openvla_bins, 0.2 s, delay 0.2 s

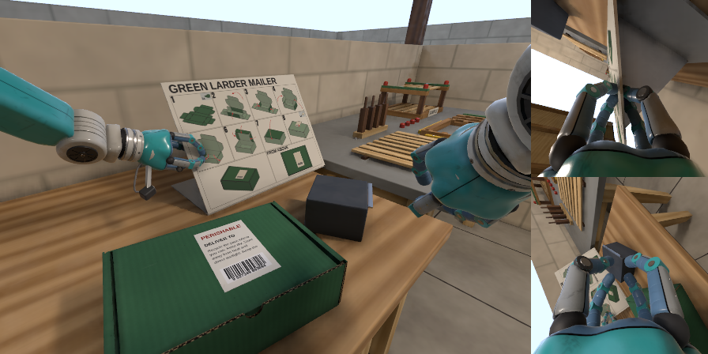R 207 17 308, 21 27 94, -81 59 1, 25, tips 0 -19 123, 19 0 123, 0 19 123, -19 0 123. L -150 -46 573, 71 9 70, -47 80 38, 3, tips 0 7 123, 11 0 122, 0 -10 122, -7 0 123. Base. Head 7 25. Camera 1077, 0 -91 -42

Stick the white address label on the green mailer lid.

128 128 128 128 128 128 50 128 128 128 128 128 128 128 128 128 128 128 128 118 134 116 128 130 129 0 128 128 128 128 128 128 128 128 128 128 128 128 128 128 128 128 128
